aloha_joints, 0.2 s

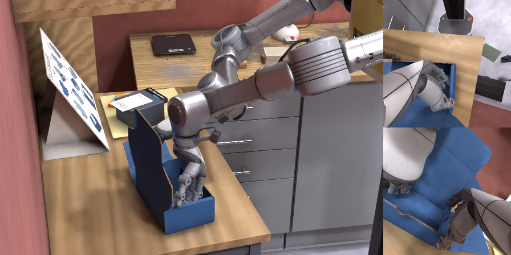R joints 51 28 -71 96 10 -71 78, 684 -6 68, 18 2 -98, 98 13 18, 94, tips 10 -3 134, 25 104 135, 6 111 133, -11 100 131. L joints 84 39 -104 89 88 -60 -66, 689 187 67, 45 48 -76, 52 55 65, 33, tips 14 -25 135, 25 -74 136, 7 -74 135, -11 -74 131. Torso joints 863. Base. Camera 985 1333 911, -23 -85 -47, -96 27 -1
[1.472, 0.680, -1.812, 1.547, 1.536, -1.041, -1.152, 0.32, 0.014, -0.025, 0.135, 0.025, -0.074, 0.136, 0.007, -0.074, 0.135, -0.011, -0.074, 0.131, 0.885, 0.480, -1.240, 1.678, 0.175, -1.232, 1.359, 0.91, 0.010, -0.003, 0.134, 0.025, 0.104, 0.135, 0.006, 0.111, 0.133, -0.011, 0.100, 0.131, 0.863, 0.000, 0.000, 0.000]

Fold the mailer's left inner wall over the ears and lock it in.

[1.471, 0.675, -1.809, 1.536, 1.545, -1.045, -1.165, 0.17, 0.015, -0.029, 0.134, 0.024, -0.073, 0.135, 0.007, -0.074, 0.135, -0.011, -0.075, 0.131, 0.888, 0.477, -1.240, 1.661, 0.214, -1.225, 1.345, 0.88, 0.010, -0.003, 0.134, 0.025, 0.104, 0.135, 0.006, 0.106, 0.135, -0.011, 0.101, 0.131, 0.863, 0.000, 0.000, 0.000]
